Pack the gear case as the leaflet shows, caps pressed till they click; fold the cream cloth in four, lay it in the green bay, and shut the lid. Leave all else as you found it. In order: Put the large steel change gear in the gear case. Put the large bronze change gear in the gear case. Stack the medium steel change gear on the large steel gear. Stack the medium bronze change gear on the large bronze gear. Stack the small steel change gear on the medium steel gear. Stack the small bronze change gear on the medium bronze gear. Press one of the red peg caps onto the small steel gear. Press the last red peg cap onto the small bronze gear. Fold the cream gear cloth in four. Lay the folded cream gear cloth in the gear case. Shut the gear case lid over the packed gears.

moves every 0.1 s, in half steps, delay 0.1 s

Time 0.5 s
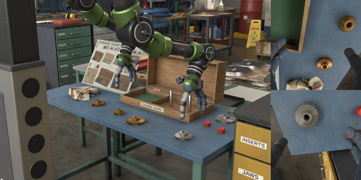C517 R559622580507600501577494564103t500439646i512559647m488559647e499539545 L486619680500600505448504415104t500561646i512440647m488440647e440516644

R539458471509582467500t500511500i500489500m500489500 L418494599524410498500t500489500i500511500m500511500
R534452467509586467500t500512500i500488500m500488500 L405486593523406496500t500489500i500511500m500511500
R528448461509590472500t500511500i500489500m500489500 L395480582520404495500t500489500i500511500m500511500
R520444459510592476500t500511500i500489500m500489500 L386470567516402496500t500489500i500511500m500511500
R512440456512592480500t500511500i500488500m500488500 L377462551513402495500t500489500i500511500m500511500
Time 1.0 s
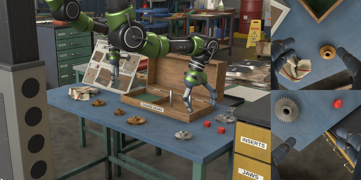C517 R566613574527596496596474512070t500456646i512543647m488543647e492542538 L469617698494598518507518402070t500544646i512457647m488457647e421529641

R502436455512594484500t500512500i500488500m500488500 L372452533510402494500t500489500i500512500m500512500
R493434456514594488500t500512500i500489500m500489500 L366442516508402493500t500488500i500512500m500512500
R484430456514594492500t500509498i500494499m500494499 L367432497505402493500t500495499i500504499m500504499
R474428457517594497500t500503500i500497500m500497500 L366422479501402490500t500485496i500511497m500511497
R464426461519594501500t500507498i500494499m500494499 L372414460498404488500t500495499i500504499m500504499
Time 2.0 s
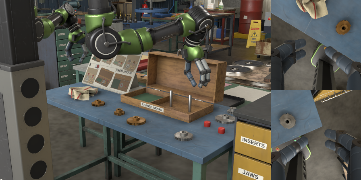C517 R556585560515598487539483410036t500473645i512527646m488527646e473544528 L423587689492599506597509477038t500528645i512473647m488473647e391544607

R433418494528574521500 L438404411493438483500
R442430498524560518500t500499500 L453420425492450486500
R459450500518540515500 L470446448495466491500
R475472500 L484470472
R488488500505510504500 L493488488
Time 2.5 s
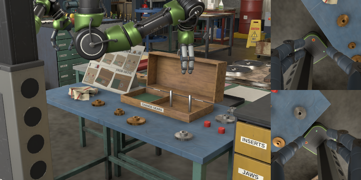C517 R545573559501600499504499400039t500471646i512528647m488528647e466544526 L414572676500600500600500510040t500529646i512472646m488472646e389544592

hold
hold
hold
hold
hold
hold
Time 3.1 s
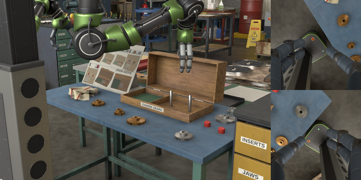C517 R545572560500600500502500400039t500471646i512528647m488528647e465544526 L414572675500600500599500511040t500529646i512472646m488472646e388544592

R498498497 L496498498
hold
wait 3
B504500499
B515502496
B530503492
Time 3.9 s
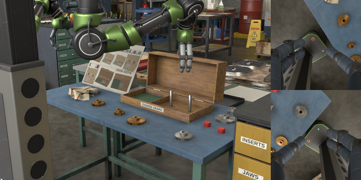C517 R545572560500600500502500400039t500471646i512528647m488528647e466544527 L414572676500600500599500510040t500529646i512472646m488472646e390544594

B542505489
B549505487
B549505487
B542504489
B530503492
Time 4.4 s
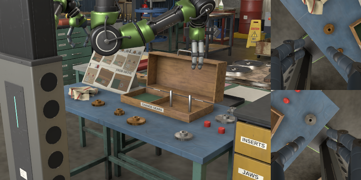C517 R561573575500600499497499400040t500471646i512528647m488528647e479544544 L435573697499600500600501506040t500529646i512472646m488472646e405544614

B514502496
hold
R490496488
hold
hold
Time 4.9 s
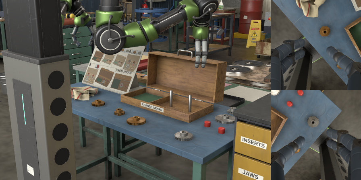C517 R560572574500600500497500400040t500471646i512528647m488528647e480544546 L435571697500600501600500505040t500529646i512472646m488472646e407544616

hold
hold
hold
L497498495
hold
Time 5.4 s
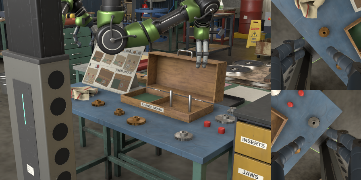C517 R562572576500600500497500400040t500471646i512528647m488528647e480544547 L437572699500600500600500505040t500529646i512472646m488472646e408544617

hold
hold
hold
hold
R500504500 L499504498
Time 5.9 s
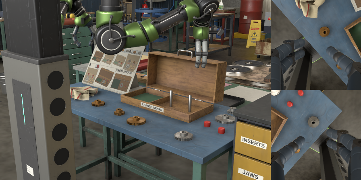C517 R562572576500600500497500400040t500471646i512528647m488528647e480544546 L437572698500600500600500505040t500529646i512472646m488472646e408544616

R498514497e500516500 L498514497e500516500
R498528497e500530500 L498528497e500530500
R496544498e500546500 L496544498e500546500
R497558499e497554499 L499558498e499554498
R499566498e497558499 L500566500e501558497
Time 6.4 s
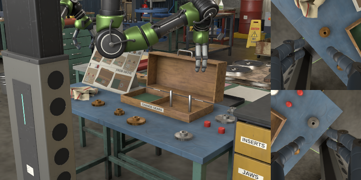C517 R562578576500600500497500400040t500471646i512528647m488528647e480549546 L437578698500600500600500505040t500529646i512472646m488472646e408549616

R499568498e497560499 L499568498e500560496
R499564498e497560499 L499564498e499560498
R499560498e500560500 L497560499e500560500
R497558499e500560500 L497558499e500560500
R497558499e500560500 L497558499e500560500
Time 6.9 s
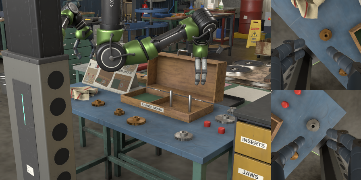C517 R562591576500600500497500400040t500471646i512528647m488528647e480561546 L437591698500600500600500505040t500529646i512472646m488472646e407561616

R497558499e500560500 L499558498e500560500
R499560498e500560500 L499560498e500560500
R499558498e500560500 L499558498e500560500
R498558497e500560500 L499558498e500560500
R498556497e500560500 L499556498e500560500
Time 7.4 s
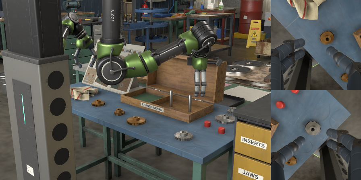C517 R562603576500600500497500400040t500471646i512528647m488528647e480572546 L437602698500600500600500505040t500529646i512472646m488472646e408572616

R499558498e500560500 L499558498e500560500
R499554498e502560499 L499554498e501560502
R499546498e506560501 L499546498e500560504
R499530498e504544500 L499530498e500544504
hold
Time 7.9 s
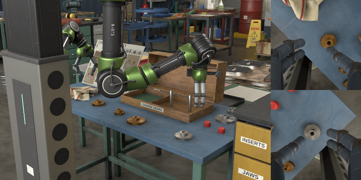C517 R562612576500600500497500400040t500471646i512528647m488528647e480584546 L437612698500600500600500505040t500529646i512472646m488472646e408584616

hold
hold
hold
E494499
E477495
E458490
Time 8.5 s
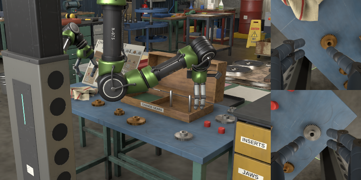C517 R562613576500600500497500400040t500471646i512528647m488528647e480585546 L437613698500600500600500505040t500529646i512472646m488472646e408585616

E450488
E461491
hold
hold
hold
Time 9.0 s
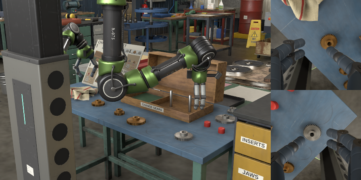C517 R562613576500600500497500400040t500471646i512528647m488528647e480585546 L437613698500600500600500505040t500529646i512472646m488472646e408585616

hold
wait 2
R514506517500496500500t500498500i500502500m500502500
R533514540500490500500
R563526576500482500500
R586536603499476499500 L499500499
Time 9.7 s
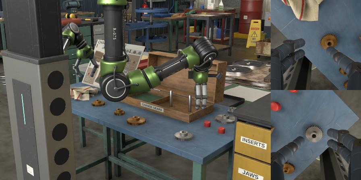C517 R566615580500600500501500400043t500469646i512529647m488529647e485585547 L437613698500600500600500505040t500529646i512472646m488472646e408585616

R603544623499472499500
R611546634499468499500
R614546640500468500500
R614546640500468500500
R613546639501468499500
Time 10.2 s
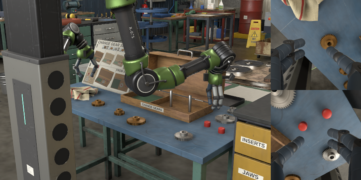C517 R587624605500600498521498402043t500469646i512530647m488530647e512582557 L437613698500600500600500505040t500529646i512472646m488472646e408585616

R609544632501468499500
R592536612500474497500
R570526586500480497500
R542516551
R521506524501494499500
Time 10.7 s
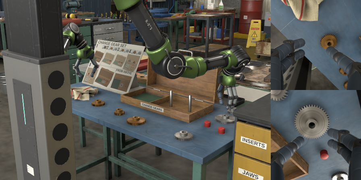C517 R604631626500600497537497407043t500469646i512530647m488530647e533570571 L437613698500600500600500505040t500529646i512472646m488472646e408585616

hold
hold
hold
hold
hold
hold
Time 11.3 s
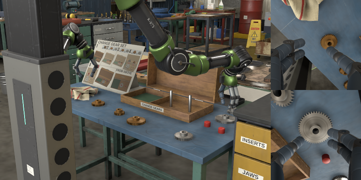C517 R605632627501600498538498407043t500469646i512530647m488530647e535569572 L437613698500600500600500505040t500529646i512472646m488472646e408585616

R499498501
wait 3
R499498499
hold
hold
R497514497
R496532499
R494550497
R494558497
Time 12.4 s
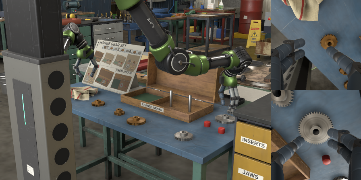C517 R605634627501600498538498407043t500469646i512530647m488530647e535569572 L437613698500600500600500505040t500529646i512472646m488472646e408585616

R494558497
R494554497
R494536497
hold
R499506499
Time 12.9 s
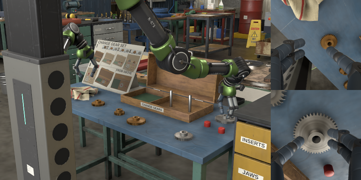C517 R604645627500600498538498407043t500469646i512530647m488530647e536568573 L437613698500600500600500505040t500529646i512472646m488472646e408585616

hold
hold
hold
Rt500504500i500496500m500496500
Rt500512500i500488500m500488500
Rt500512500i500488500m500488500
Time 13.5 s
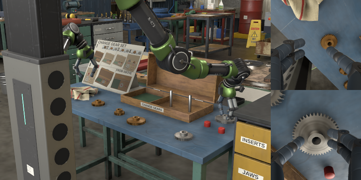C517 R604645627501600498538498407036t500473646i512526647m488526647e536568573 L437613698500600500600500505040t500529646i512472646m488472646e408585616

Rt500512500i500488500m500488500
Rt500503499i500498499m500497499
Rt500511495i500494497m500491496
Rt500519491i500488494m500485493
Rt500520490i500487494m500484493
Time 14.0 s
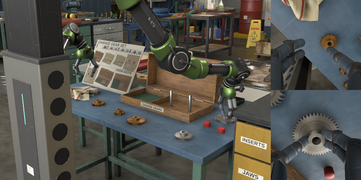C517 R604645627500600498538498407021t500480645i512517646m488520646e536568573 L437613698500600500600500505040t500529646i512472646m488472646e408585616

R499494499t500521491i500485495m500482494
R494472500t500520492i500486495m500482494
R487446504
R470408512i500485495
R450380521
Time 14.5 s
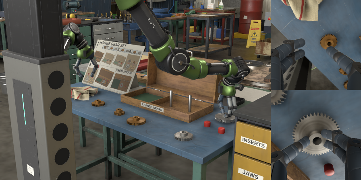C517 R603640628500600498538498407020t500481644i512518646m488520647e533570572 L437613698500600500600500505040t500529646i512472646m488472646e408585616

R420364533
R393368545
R368392556
R349420566
R336452570
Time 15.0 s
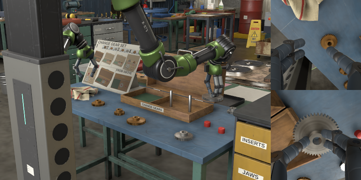C517 R583618636501600498538498407020t500481644i512518646m488520647e520576571 L437613698500600500600500505040t500529646i512472646m488472646e408585616

R331476573
R332492571
R338498568501498501500
R363500558
R395500544
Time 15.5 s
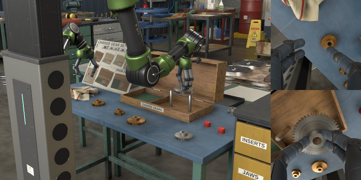C517 R552616650501600498538498408020t500481644i512518646m488520647e506581570 L437613698500600500600500505040t500529646i512472646m488472646e408585616

R436498526
R467496512t500519492i500485494m500481492
hold
hold
hold
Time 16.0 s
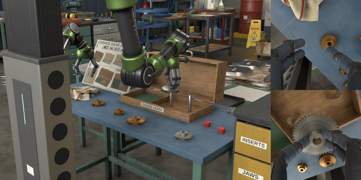C517 R544616654501600498538498408020t500481644i512518646m488520646e503581569 L437613698500600500600500505040t500529646i512472646m488472646e408585616

R501498521
R504500547
R506504575
R509506589
R506514578
R505522557
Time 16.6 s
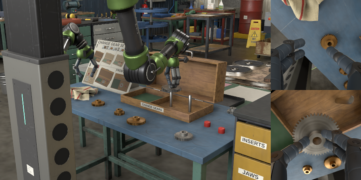C517 R545618665500600498538498408020t500481644i512518646m488520646e507578579 L437613698500600500600500505040t500529646i512472646m488472646e408585616

R501530530
R500538511
R499554501
R499572499
R499586499
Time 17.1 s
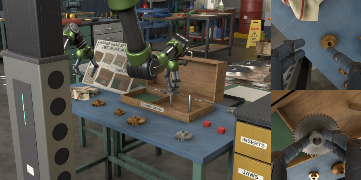C517 R546626670500600498538498408020t500481644i512518646m488520646e508577581 L437613698500600500600500505040t500529646i512472646m488472646e408585616

R499588499
R499576499
R499556499
R500532497
hold
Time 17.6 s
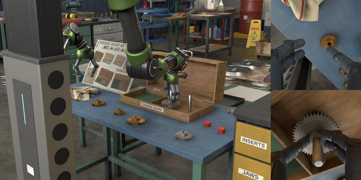C517 R546641670500600498538498408020t500481644i512518646m488520646e508577581 L437613698500600500600500505040t500529646i512472646m488472646e408585616

Rt500518493m500481492
hold
hold
R499502499t500510497i500493498m500490497 L516504479500506500500t500501500
Rt500501500i500500501m500500501 L536508457500512500500
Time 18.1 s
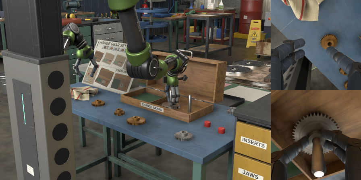C517 R546643670501600498538498408021t500480645i512518646m488520646e508577581 L438613697500600500600500504040t500529646i512472646m488472646e407585616

Rt500499500i500502500m500502500 L566518422500520500500
R497496497t500497500i500502500m500502500 L591524395500526500500
R499478496t500496499i500503499m500503499 L609530374500532500500
R499452496t500492500i500508500m500506500 L616532364500536500500
R500412497i500510500m500506500 L619532359500538500500
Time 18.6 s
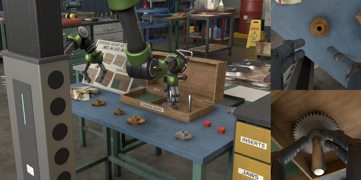C517 R546640670501600498538498408030t500476644i512522646m488524646e508577581 L454618679499600500599501488040t500529646i512472646m488472646e400583606

R499382496t500495501i500507500 L619534356500538500500
R500370477500502500500i500503500m500502500 L621534355500538500500
R502378451500504500500 L622534356499538499500
R504422407500506500500 L622532356499538499500
R503468369499508501500 L625532356499538499500
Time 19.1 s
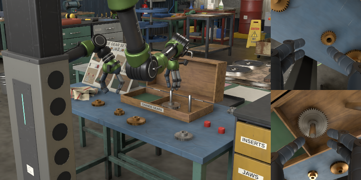C517 R546619665501600499537499407041t500471645i512529646m488528647e507578577 L477624653498600501593503463040t500529646i512472646m488472646e390583613

R505506342497510500500 L622532356499538499500
R504522329497512500500 L616532362499536499500
R507528326499512499500 L598526383499530499500
R504530326500512500500 L576520409499522499500
R505530328500512500500 L547512443499514499500
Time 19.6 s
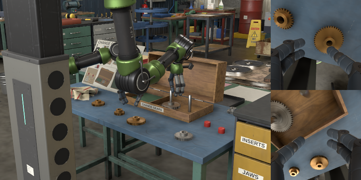C517 R548622630501600499529499404041t500471645i512529646m488528647e495585555 L499631627498600502582503443040t500529646i512472646m488472646e400585623

R502530327499512501500
R504530329497512500500
R504530329497512500500
R504530332497512500500
R504528340499510499500 L500498500
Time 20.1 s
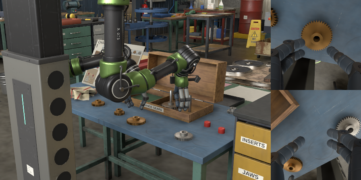C517 R549627600500600499522499403041t500471645i512529646m488528647e478585542 L501631625498600501581502441040t500529646i512472646m488472646e403585624

R503524369499508499500
R501518398499506499500
R501510438
hold
hold
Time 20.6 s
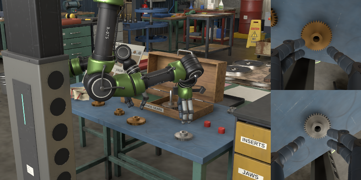C517 R549631581501600499518498402041t500471645i512529646m488528647e469583543 L501631625498600501581502441040t500529646i512472646m488472646e403585624

hold
R499500499
hold
L499502499
L497516500
L497534500
L497552500
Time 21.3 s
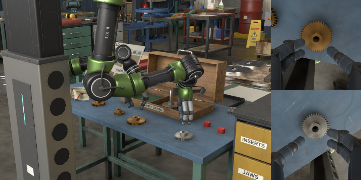C517 R550631581501600498518498402041t500471645i512529646m488528647e469583543 L501632625498600501581502441040t500529646i512472646m488472646e403585624

L500562500
L500562500
L499556499
L499538499
hold
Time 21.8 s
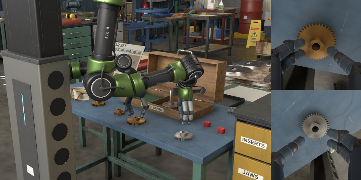C517 R550631581501600498518498402041t500471645i512529646m488528647e469583543 L501643625498600501581502441040t500529646i512472646m488472646e403585624

hold
hold
hold
Lt500492500i500508500m500508500
Lt500488500i500512500m500512500
Lt500488500i500512500m500512500
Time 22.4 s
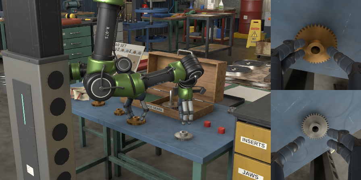C517 R550631581501600498518498402041t500471645i512529646m488528647e469583543 L502645625498600501581502441034t500526646i512475647m488475647e403585624

Lt500498500i500502500m500502500
Lt500492497i500504498m500505498
Lt500484493i500511495m500511495
Lt500478490i500515494m500516494
Lt500480491m500515494
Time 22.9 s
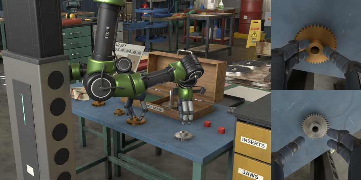C517 R550631581501600498518498402041t500471645i512529646m488528647e469583543 L502645625498600501581502441022t500520645i512481646m488480646e403585624

L500488500t500479491i500516494m500517494
L506464503t500485495i500512497m500513496
L523432509t500486495i500511497
L548402518t500484494i500513496m500515495
L579392529499498499500t500482493i500515495m500517494
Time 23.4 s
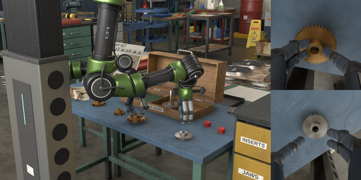C517 R550631581501600498518498402041t500471645i512529646m488528647e469583543 L504638626498600501581502441022t500519645i512481647m488480647e405585624

L615408544t500480492i500516494m500518493
L642430554500496500500
L659448560
L666456565501496499500
L667458563501496499500
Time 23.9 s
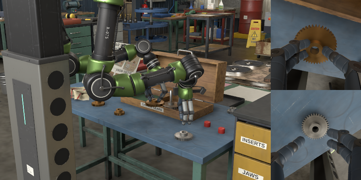C517 R550631581501600498518498402041t500471645i512529646m488528647e469583543 L530625636498600501582502443021t500519644i512482647m488480647e433582629

L665460563501496499500
L662460563501496499500
L643464556501496499500
L617468545
L579476532
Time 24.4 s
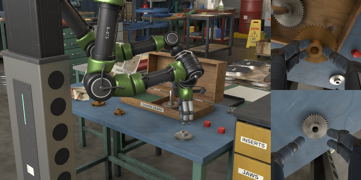C517 R550631581501600498518498402041t500471645i512529646m488528647e469583543 L560619647497600501583503445021t500519644i512482647m488480647e463567637

L542484518500498497500
hold
hold
hold
hold
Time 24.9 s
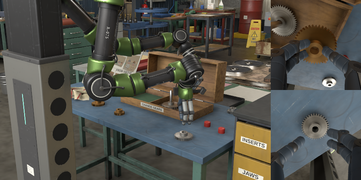C517 R550631581501600498518498402041t500471645i512529646m488528647e469583543 L566618649498600501584502446021t500519644i512482647m488480647e468563638

hold
L500508500
L501520499
L501532499
L499540499
L499556499
